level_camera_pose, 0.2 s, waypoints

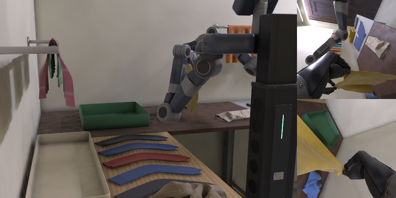R 212 154 1987, -23 86 46, -96 -14 -22, 0, tips 14 40 125, 20 50 126, 4 49 126, -13 47 122, -28 49 109. L 268 197 1755, -1 69 73, -93 26 -26, 0, tips 14 -45 125, 21 -56 127, 4 -47 126, -13 -47 121, -28 -49 109. Base. Camera 468, 0 19 98, 100 0 0
R553538747477586546404486478000t500500500i500500500m500500500r500500500l500500500 L567549689499569573407526474000t500500500i500500500m500500500r500500500l500500500 B500500500

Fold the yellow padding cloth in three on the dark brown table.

Rt503521492i500489496m501493497 Lt502479492i499515494m501505497
